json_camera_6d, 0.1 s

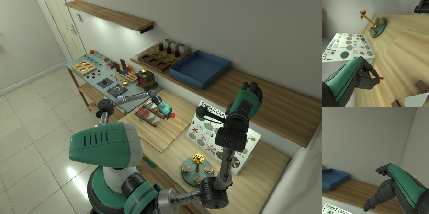R 266 -28 648, 23 -8 97, 51 -84 -19, 96, tips 15 -12 123, 21 106 124, 4 106 125, -13 107 122, -28 104 102. L 46 78 1396, 26 57 78, -65 -49 58, 0, tips 14 -40 125, 16 -55 126, 6 -44 67, -10 -41 60, -21 -40 54. Base. Camera 1133, -9 -71 -70
{"right": {"position": [0.266, -0.028, 0.648], "rotation": [-0.826, -0.542, 0.155, 0.512, -0.837, -0.194], "gripper": 0.096, "thumb": [0.015, -0.012, 0.123], "index": [0.021, 0.106, 0.124], "middle": [0.004, 0.106, 0.125], "ring": [-0.013, 0.107, 0.122], "little": [-0.028, 0.104, 0.102]}, "left": {"position": [0.046, 0.078, 1.396], "rotation": [-0.716, 0.655, -0.241, -0.647, -0.494, 0.581], "gripper": 0.000, "thumb": [0.014, -0.040, 0.125], "index": [0.016, -0.055, 0.126], "middle": [0.006, -0.044, 0.067], "ring": [-0.010, -0.041, 0.060], "little": [-0.021, -0.040, 0.054]}, "base": [0.000, 0.000, 0.000]}

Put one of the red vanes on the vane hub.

{"right": {"position": [0.266, -0.028, 0.648], "rotation": [-0.826, -0.542, 0.154, 0.512, -0.837, -0.194], "gripper": 0.096, "thumb": [0.015, -0.012, 0.123], "index": [0.021, 0.106, 0.124], "middle": [0.004, 0.106, 0.125], "ring": [-0.013, 0.107, 0.122], "little": [-0.028, 0.104, 0.102]}, "left": {"position": [0.071, 0.101, 1.339], "rotation": [-0.779, 0.605, -0.167, -0.557, -0.543, 0.629], "gripper": 0.000, "thumb": [0.016, -0.047, 0.123], "index": [0.017, -0.049, 0.124], "middle": [0.006, -0.044, 0.067], "ring": [-0.010, -0.041, 0.059], "little": [-0.021, -0.040, 0.054]}, "base": [0.000, 0.000, 0.000]}
